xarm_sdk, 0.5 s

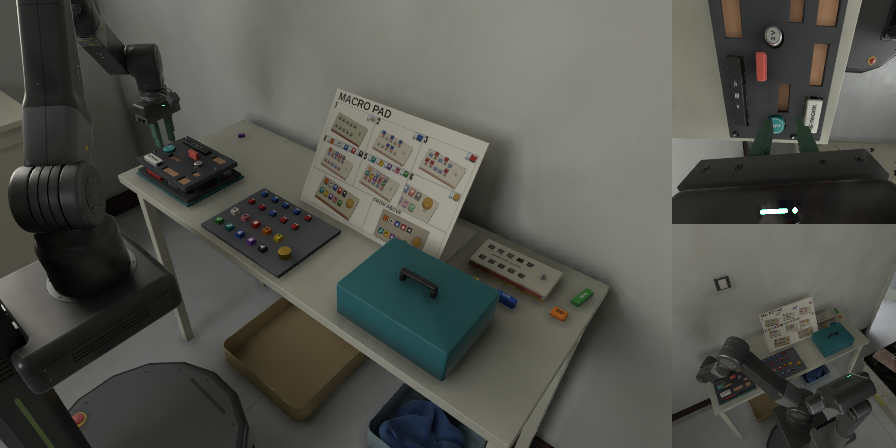R 440 345 102, 0 0 -100, -99 -16 0, 31. Base. Camera -122 -830 759, 57 54 -62, 68 -73 -1
arm.set_servo_cartesian([440.1, 344.8, 102.3, 179.9, 0.0, -81.0])
arm.set_gripper_position(239)
base.move(0.0, 0.0, 0.0)

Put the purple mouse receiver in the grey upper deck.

arm.set_servo_cartesian([563.9, 351.4, 88.9, 180.0, 0.0, -60.5])
arm.set_gripper_position(216)
